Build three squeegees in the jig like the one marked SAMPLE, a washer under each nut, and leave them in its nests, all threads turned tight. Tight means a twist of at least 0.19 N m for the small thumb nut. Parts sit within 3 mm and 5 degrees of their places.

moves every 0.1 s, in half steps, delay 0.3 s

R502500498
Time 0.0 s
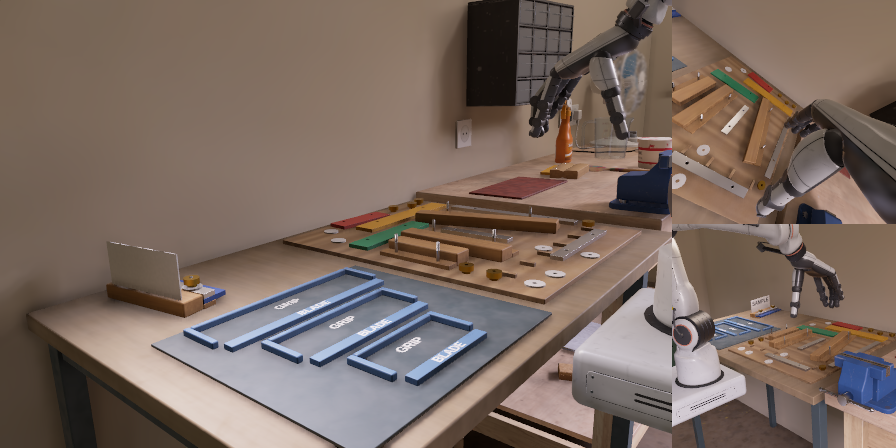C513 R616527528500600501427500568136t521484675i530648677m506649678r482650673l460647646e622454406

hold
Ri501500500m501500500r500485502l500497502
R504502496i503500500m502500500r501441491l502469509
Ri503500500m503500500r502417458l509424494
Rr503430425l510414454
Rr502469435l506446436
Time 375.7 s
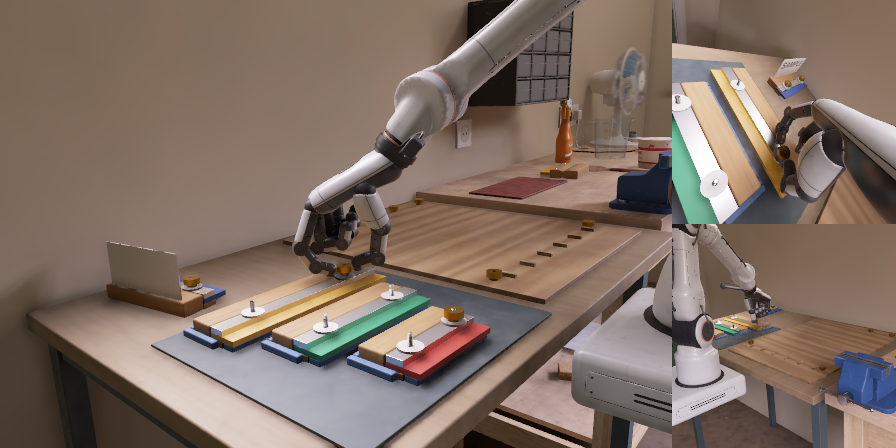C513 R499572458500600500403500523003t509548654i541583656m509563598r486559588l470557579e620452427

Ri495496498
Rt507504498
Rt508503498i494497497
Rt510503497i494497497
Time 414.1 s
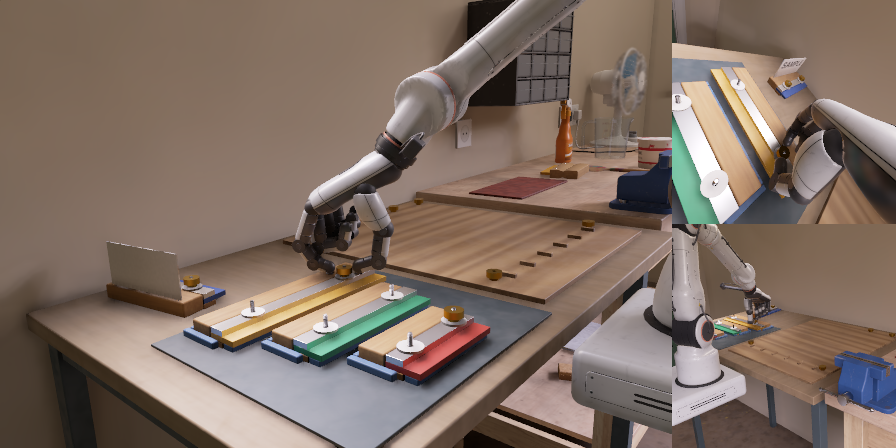C513 R499572458500600500403500523014t524541654i528590656m509563598r486559588l470557579e620452427

Rt497507500i502493500
Rt503508499i496492498
Rt506509498i494491497
Rt507506499i496494498
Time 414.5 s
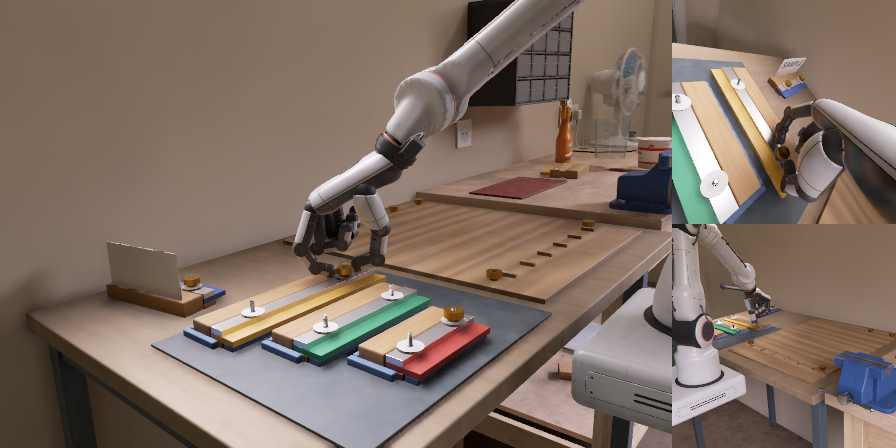C513 R499572458500600500403500523003t509549654i541583656m509563598r486559588l470557579e620452427

Rt506504499i496496498
Rt508503498i496496497
Rt509503498i495497497
Rt510503498i494497497
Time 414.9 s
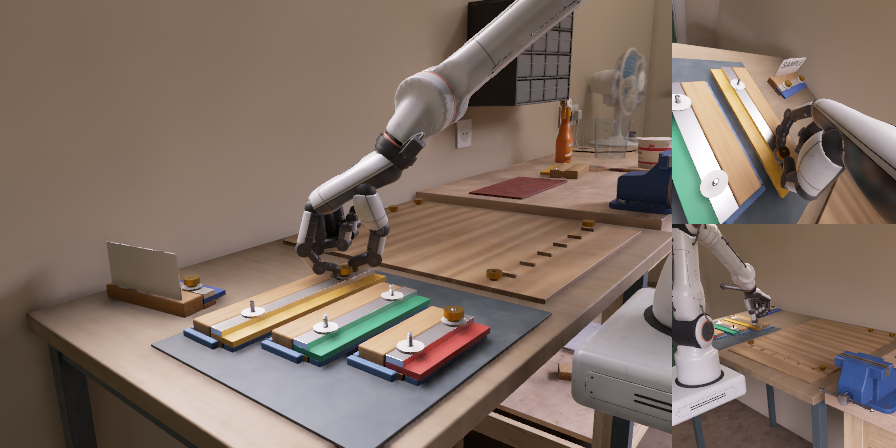C513 R499572458500600500403500523000t512551654i538580657m509563598r486559588l470557579e620452427

Rt511504497i493497497
Rt511504497i493496497
Rt511505497i495495497
Ri497494497
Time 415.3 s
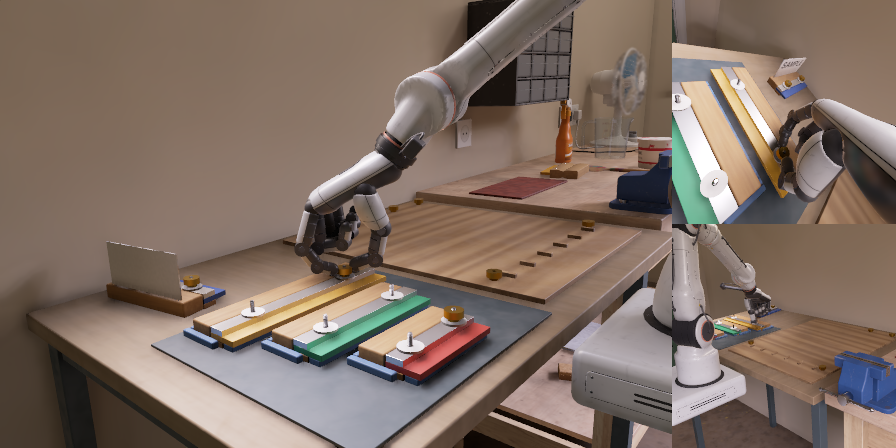C513 R499572458500600500403500523004t516548654i532583657m509563598r486559588l470557579e620452427

Rt506506498i499495498
Rt504501499i499500499
Rt504496500i500505500
Rt504496500i500505500
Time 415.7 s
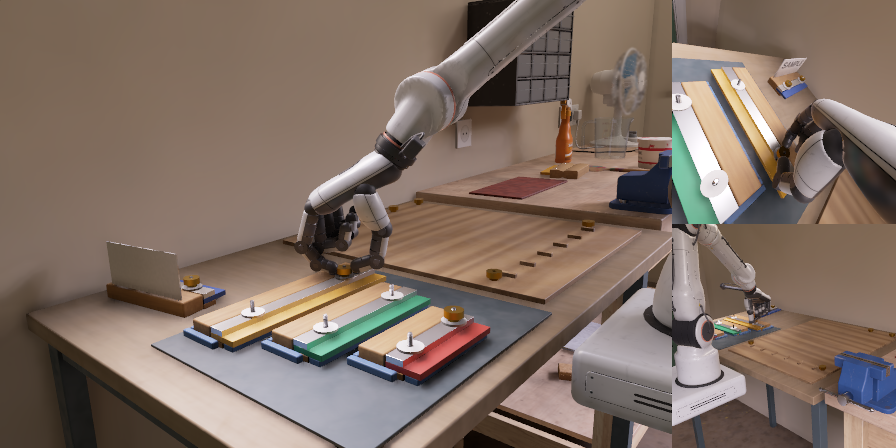C513 R499572458500600500403500522007t522545654i526584656m509563598r486559588l470557579e620452427

hold
hold
Rt500499500
hold
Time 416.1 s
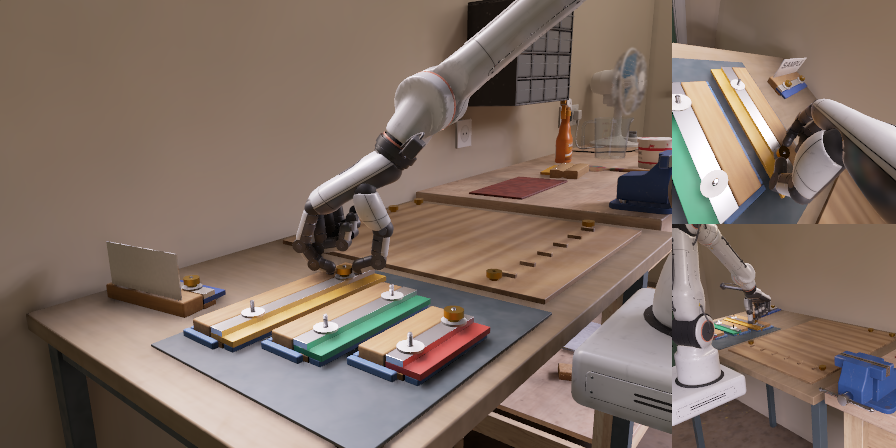C513 R499572458500600500403500523014t526541654i526590657m509563598r486559588l470557579e620452427

Rt499500500m500499502r500499502l500499501
Ri499502500m500499506r499500503l500499502
Rt499501501m500499507r499500503l500499502
Rt499501501i499501500r499500503l500500502
R502500494502500500500l500500502
Rr500499502l500500503
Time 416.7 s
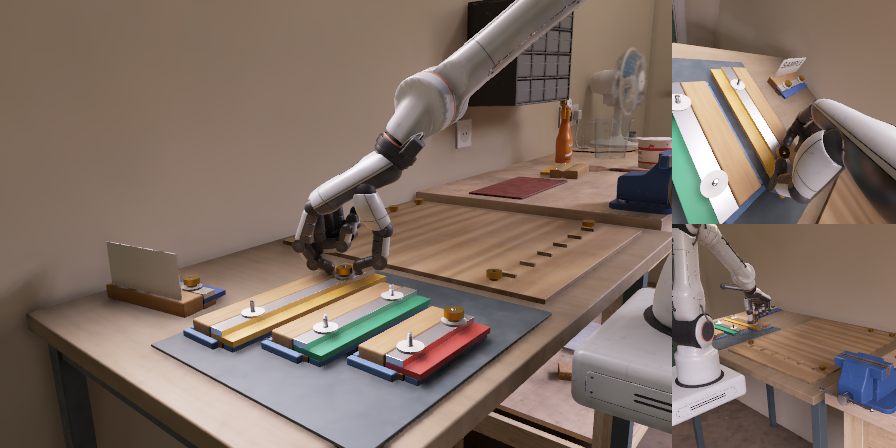C513 R499572458500600500403500523015t525541654i525591657m509562604r486559590l469556581e620452427

R500498494l501500502
hold
R502500496r500499501l501500501
hold
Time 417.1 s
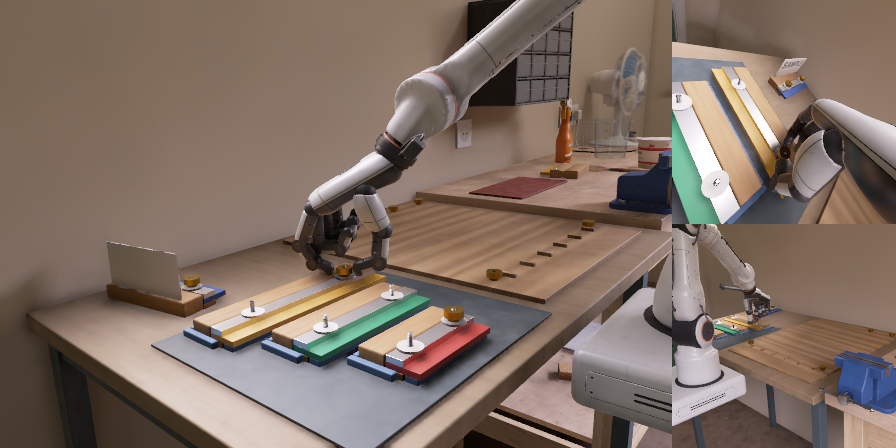C513 R499572458500600500403500523014t524542655i525592657m509562606r485558593l469556584e620452426

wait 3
R502502498t500503500i500497500
Rt500505500i500495500
Rt500500499i500495500
R502498496t500499500i501495500
Ri501495500
